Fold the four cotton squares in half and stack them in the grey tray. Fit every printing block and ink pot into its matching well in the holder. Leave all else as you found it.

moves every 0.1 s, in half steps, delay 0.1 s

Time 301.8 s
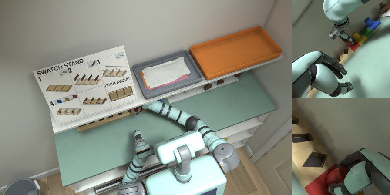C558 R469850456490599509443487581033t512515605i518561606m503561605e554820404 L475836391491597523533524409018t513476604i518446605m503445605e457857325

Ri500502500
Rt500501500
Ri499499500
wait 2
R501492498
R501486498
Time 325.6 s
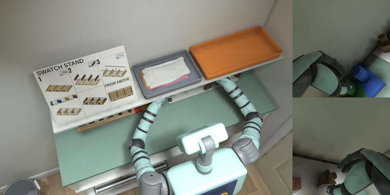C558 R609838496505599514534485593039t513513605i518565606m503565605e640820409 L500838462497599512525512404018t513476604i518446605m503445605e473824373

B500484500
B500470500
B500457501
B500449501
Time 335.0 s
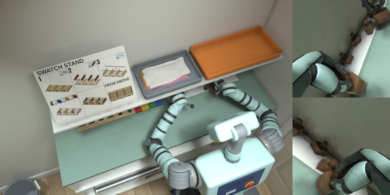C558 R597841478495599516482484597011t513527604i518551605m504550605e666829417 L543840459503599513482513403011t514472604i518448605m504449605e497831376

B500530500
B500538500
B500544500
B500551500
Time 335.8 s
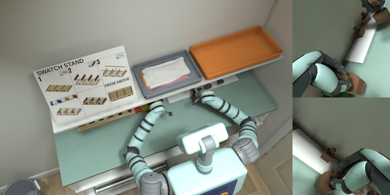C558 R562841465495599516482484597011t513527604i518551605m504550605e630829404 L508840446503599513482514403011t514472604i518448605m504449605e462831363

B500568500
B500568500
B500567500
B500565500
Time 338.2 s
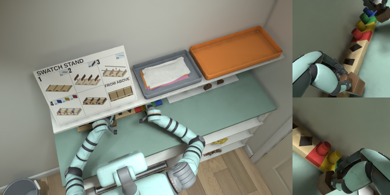C558 R489841438495599516482484597011t512526604i518551605m504549605e557829378 L434840421503599512481513403011t513472604i518448605m503448605e389829338

L477496547
L481498544498500499500
L484498537
L487500529
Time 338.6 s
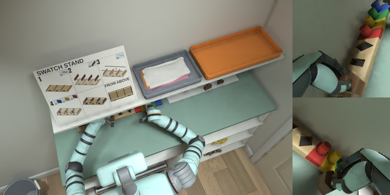C558 R489841438495599516482484597011t512526604i518551605m504549605e557829378 L429841432505599510481510402011t513472604i518448605m503448605e390824343

L489502528
L490500526
L493500519
L495498509
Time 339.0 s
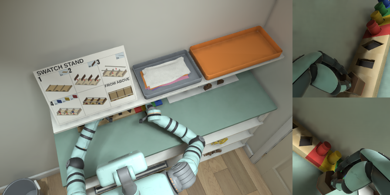C558 R489841438495599516482484597011t512526604i518551605m504549605e557829377 L427842439505599509482510402011t513472604i518448605m503448605e393820346

L497498501
hold
hold
Rt502515495i500491497m500494497 Lt502486495i499510496m500505498
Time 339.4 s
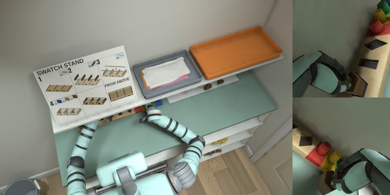C558 R489841438495599516482484597011t512526604i518551605m504549605e557829377 L426842441504599510482510402011t513472604i518448605m503448605e393819347

hold
hold
Rt501512496i499493498m500496498
Rt500509497i499495498 L500498496503500499500t502491497i500506498m501503499
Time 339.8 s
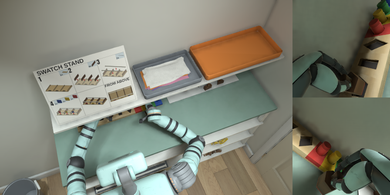C558 R489841438495599516482484597011t513527604i518551605m503549605e557829377 L426842441504599510482511402011t513472604i517448605m503449605e393819347

Ri499494498 L498500495504500500500
L498502495t501491497
L500504496
L501504498
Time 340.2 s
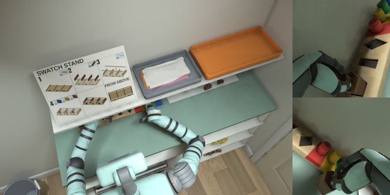C558 R489841438495599516482484597011t513526604i518552605m503549605e557829377 L426843440505599512482512402012t514473604i518448605m503449605e393820346

L499502497
L499500497
hold
hold
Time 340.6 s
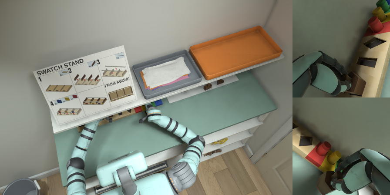C558 R489841438495599516482484597011t513526604i518552605m503549605e557829377 L426844441505599512482512402012t513473604i518448605m503449605e393821346

L500498496
L500500496
L499502497
L499504497
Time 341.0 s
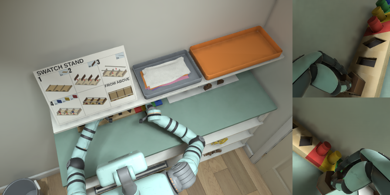C558 R489841438495599516482484597011t513526604i518552605m503549605e557829377 L426845440505599512482512402012t513473604i518448605m503449605e393821346

L499504497
L499504497
L500502496
L500500496
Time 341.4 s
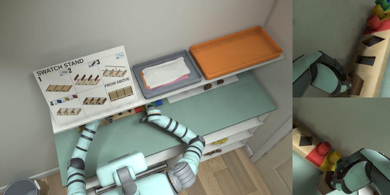C558 R489841438495599516482484597011t513526604i518552605m503549605e557829377 L426846440505599512482512402012t513473604i518448605m503449605e393821346

hold
hold
Lt500495499i500503499m500502499
L499498497t500501500i500501500m500501500
Li500499500m500499500
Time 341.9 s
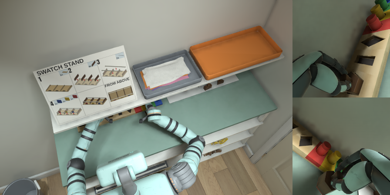C558 R489841438495599516482484597011t513526604i518552605m503549605e557829377 L426847440505599512482512402012t513473604i518448605m503448605e393822345

Lt500502500i500498500m500498500
Lt500502500i500498500m500497500
Lt500503500i500497500m500497500
Lt500506500i500494500m500493500
Lm500495500
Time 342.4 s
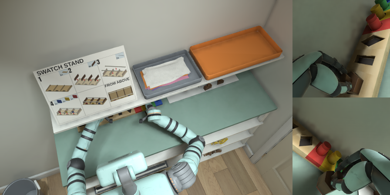C558 R489841438495599516482484597011t513526604i518552605m503549605e557829377 L426847440505599512482512402018t513476604i518445605m503445605e393822345

Lt500504500m500496500
hold
hold
Lt500501500
Rt499509497m501496498
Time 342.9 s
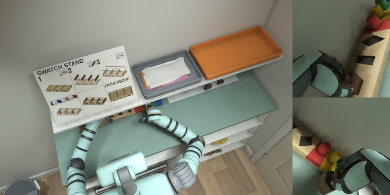C558 R489841438495599516482484597011t513526604i518552605m503549605e557829377 L426847440505599512482512402028t513481604i518440605m503440605e393822345

hold
hold
L499494497
L499488497
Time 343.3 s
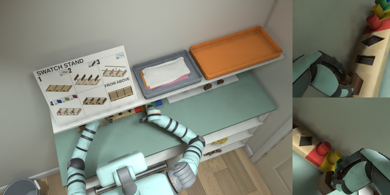C558 R489841438495599516482484597012t512526604i518551605m503549605e557829377 L426847440505599512482512402029t513481604i518440605m503440605e393822345

L501480498501500503500
Rt500511497 L499474497500498504500
R493496495504498500500i500493498 L494474487501496503500
R486496492506494500500 L490476475502496501500
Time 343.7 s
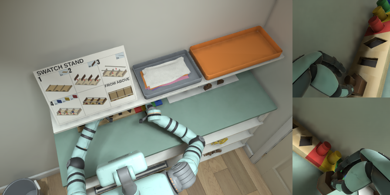C558 R489841438495599516482483597012t512526604i518551605m503549605e557829377 L426843440503599512482512402029t513481604i518440605m503440605e393820346

R477496489506492500500t501511497m500495498 L482480463502494501500
R468496488506492500500i499493498 L474484451503492499500
R455496484504492500500 L468486440503490499500
R443496482502492501500 L458490432502488501500
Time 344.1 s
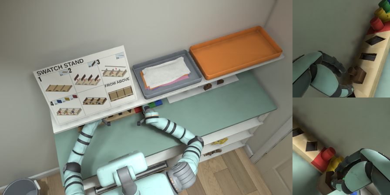C558 R483841436494598520476479595011t512526604i518551605m503549605e556830377 L421839432502599514488515402029t513481604i518440605m503440605e388824341

R437496480500492500500 L454492426502488501500
R435496479500494500500 L454492424500488500500
R435498479500494500500t501509498i499494498 L454492424500486500500
R437496480500492500500t501510497 L456492425500486500500
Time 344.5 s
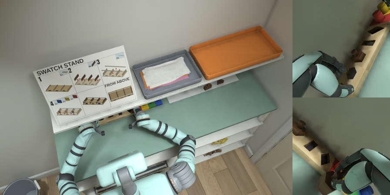C558 R469841433493598520471479593011t512526604i518551605m503549605e545832380 L412838416500599517497517401029t513481604i518440605m503440605e378831330

R437496480499492502500t501510498m501496498 L456492427500488500500
R436496482499492502500 L456492425500488500500
R430496481502492501500e448492512 L457492423500486500500
R426496480502492501500 L459494424500486500500
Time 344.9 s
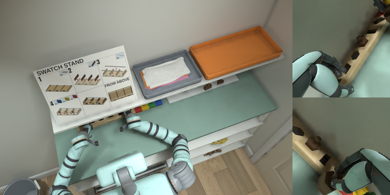C558 R454841429492598519465479591012t512526604i517551605m503549605e534833382 L402836399499598518507518402029t513481604i518440605m503440605e370835317

R424496481500490500500t501511496 L463496423500486500500
R420496480500488500500t501513496i500492497m500495498 L464494422502486501500
R420496480499488502500t501514495i500491497m500494498 L465494420502488501500
R421496482501490503500t501514495 L466496422500488500500
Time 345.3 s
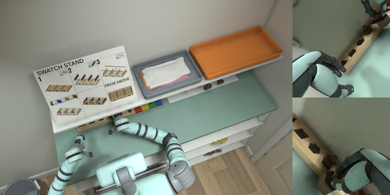C558 R436841425491598519458479588011t512526604i518551605m503549605e520831383 L393835382497598520517520404029t513481604i518440605m503440605e364837302

R427496489501490503500e447474505 L472496433499488502500
R434496500500490500500e451468509 L479496449499490502500
R444498517499492502500e456468509 L489496472
R452498529499494502500e463468507 L497498490
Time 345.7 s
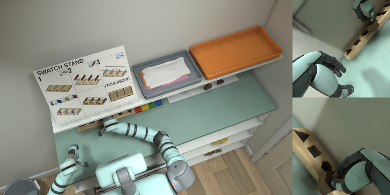C558 R420841423490598518452479585011t513527604i518551605m503549605e507826384 L387835370495598520524521405029t513481604i518440605m503440605e361837287

R465498534501496503500
R476500534
R486500531
R492500527
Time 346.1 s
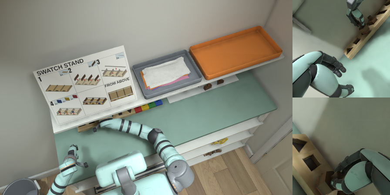C558 R412842431489598518450479584011t513527604i518551605m503549605e500820385 L387835369495598520525521405029t513481604i518440605m503440605e360837286

R496500520
R499500513
Rt501508498i499493498m501495498
R502496501
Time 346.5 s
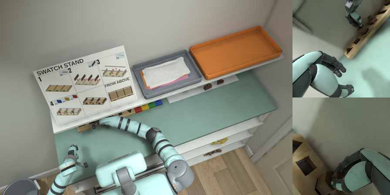C558 R410843435488598518450479584011t513527604i518551605m503549605e498817385 L387835369495598520525521405029t513481604i518440605m503440605e360837286

hold
Rt501510498
hold
hold
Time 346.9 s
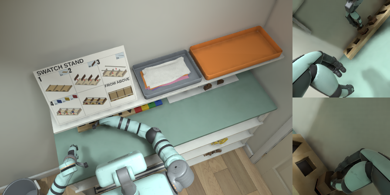C558 R410842435488598518450478584012t513526604i518551605m504549605e498817385 L387835369495598520525521405029t513481604i518440605m503440605e360837286

R505496498 L504496500
hold
R504496500 L504498500
hold
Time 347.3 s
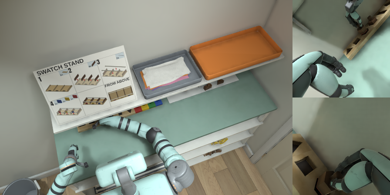C558 R410842435488598518450478584012t513526605i518551605m504549605e498817386 L387835369495598520525521405029t513481604i518440605m503440605e360837286

L503496499
hold
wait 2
R503498499498500499500
R504500500497500501500
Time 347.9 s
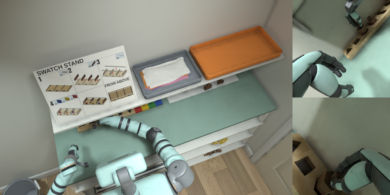C558 R410842435488598518450478584012t513526605i518551605m504549605e498817386 L387835369495598520525521405029t513481604i518440605m503440605e360837287

R505500498497500501500
R505502498
R503504499
R503504499
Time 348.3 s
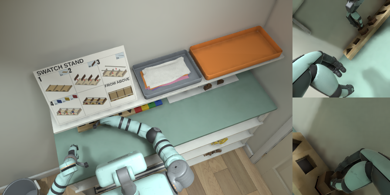C558 R411844435488598516450480584012t513526605i518551605m504549605e498817386 L387835369495598520525521405029t513481604i518440605m503440605e360837287

R503502497
R503500497
R503498499
R503498499
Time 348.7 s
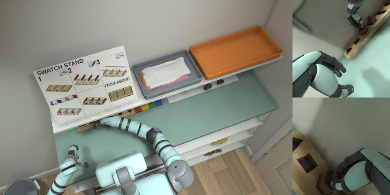C558 R411845435488598516450480584012t513526605i518551605m504549605e498818385 L387835369495598520525521405029t513481604i518440605m503440605e360837286

hold
hold
R503498499
R503500499
R503502499
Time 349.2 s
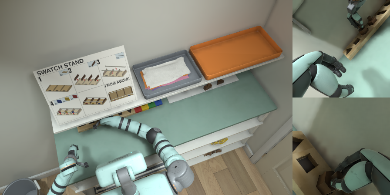C558 R411845435488598517450480584011t513526605i518551605m504549605e498818385 L387835369495598520525521405029t513481604i518440605m503440605e360837286

R503506497t500511496m500496498
R503508497t500512496i499492497
R503510499t500513495i499491496m500495497
R503506499i499490496m500494497
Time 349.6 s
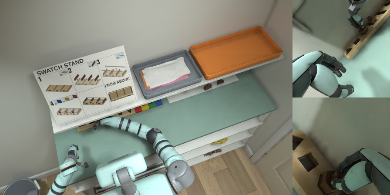C558 R411847435488598516450480584011t513527604i518551605m503550605e498818385 L387835369495598520525521405029t513481604i518440605m503440605e360837286

R503498499t501509497i500494498m500496498
hold
R503496497
hold
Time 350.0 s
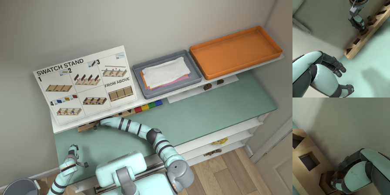C558 R411847435488598516450480584011t513527604i518551605m503549605e498819385 L387835369495598520525521405029t513481604i518440605m503440605e360837287

hold
Rt500507498i499495499m500497499
Rt500502500i500498500m500499500
Rt500499500i500501500m500501500
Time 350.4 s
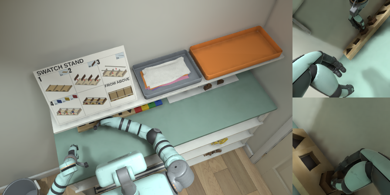C558 R411847435488598516450480584011t513526604i518551605m503549605e499819385 L387835369495598520525521405029t513481604i518440605m503440605e360837286

Rt500499500m500501500
Rt500498500i500502500m500502500
Rt500498500i500503500m500503500
Rt500494500i500506500m500508500
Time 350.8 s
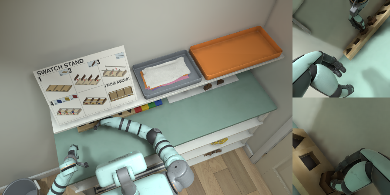C558 R411847435488598516450480584015t513524604i518553605m503551605e499819385 L387835369495598520525521405029t513481604i518440605m503440605e360837287

Ri500506500m500508500
Rt500496500
hold
hold
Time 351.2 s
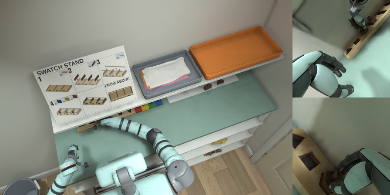C558 R411847435488598516450480584028t513519604i518559605m503559605e499819385 L387835369495598520525521405029t513481604i518440605m503440605e360837287

Ri499501500m501501500
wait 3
R503492499
R501488498
R501480498
R503474497
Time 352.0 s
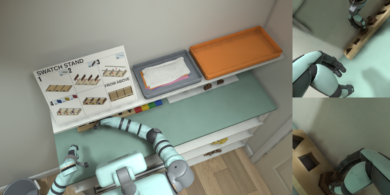C558 R411846435488598516450480584029t513519604i517560605m504560605e498818385 L387835369495598520525521405029t513481604i518440605m503440605e360837287

R510474495501500498500
R517474494501502498500
R530478495499506497500
R545484496499508497500e527504508
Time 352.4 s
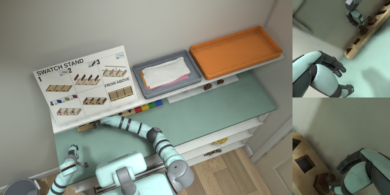C558 R412841435489598517451480585029t513519604i517560605m504560605e499818386 L387835369495598520525521405029t513481604i518440605m503440605e360837287

R565488504499510497500e545510511
R583492513499514497500
R590496518498516499500
R590496518498516499500
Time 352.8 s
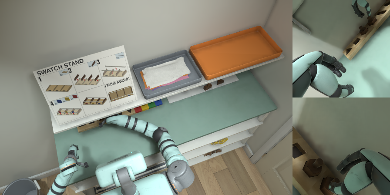C558 R426839436492598517458481589029t513519604i517560605m504560605e509821387 L387835369495598520525521405029t513481604i518440605m503440605e360837286

R590496516498516499500
R590496516498518499500
R592494519499518497500e558506501
R592494519499516497500
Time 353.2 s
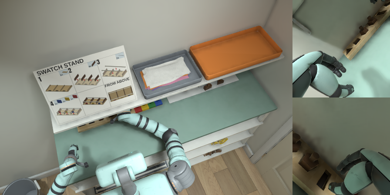C558 R445839440494598517469482593029t513519604i517560605m504560605e522826387 L387835369495598520525521405029t513481604i518440605m503440605e360837286

R592496519498516499500
R592496519498518499500
R590496518498518499500
R590496518498516499500
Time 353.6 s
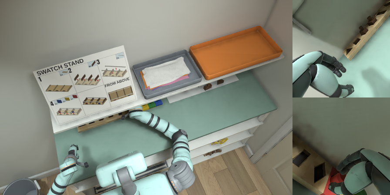C558 R466838444496599516481483597029t513519604i517560605m504560605e535827386 L387835369495598520524521405029t513481604i518440605m503440605e360837286

R589496520499516497500e554494493
R588496522499518497500e552490492
R587496523500518500500
R587496525500516500500
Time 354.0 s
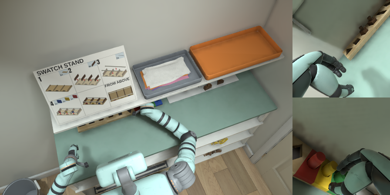C558 R485838449499599516493484599029t513519604i517560605m504560605e548826384 L387835369495598520525521405029t513481604i518440605m503440605e360837286

R586498527498516499500
R586498527498518499500
R586498527501518498500
R586496527501518498500
